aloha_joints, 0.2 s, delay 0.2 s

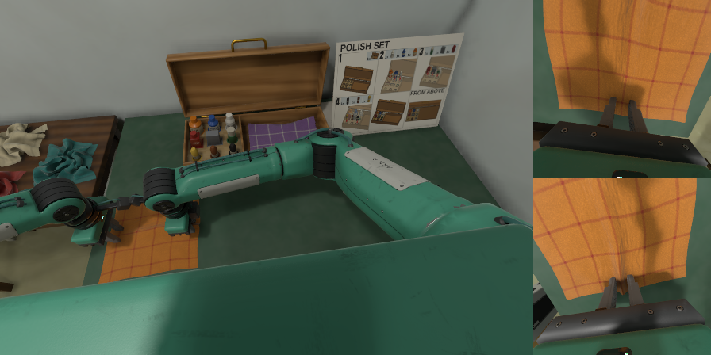R joints 61 -5 -93 94 61 -91 12, 378 172 794, 0 0 -100, 100 -5 0, 20. L joints 68 78 -101 126 65 -67 -38, 380 376 793, 0 0 -100, -100 4 0, 23. Torso joints 638. Base. Head -8 58. Camera 122 -7 1415, 52 -7 -85, -14 -99 0
[1.180, 1.355, -1.762, 2.202, 1.135, -1.176, -0.665, 0.21, 1.065, -0.083, -1.629, 1.637, 1.065, -1.594, 0.204, 0.18, 0.638, 0.000, 0.000, 0.000, -0.139, 1.011]

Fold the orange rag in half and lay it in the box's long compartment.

[1.179, 1.357, -1.761, 2.205, 1.135, -1.176, -0.663, 0.18, 1.064, -0.083, -1.629, 1.638, 1.066, -1.596, 0.206, 0.20, 0.638, 0.000, 0.000, 0.000, -0.141, 1.011]
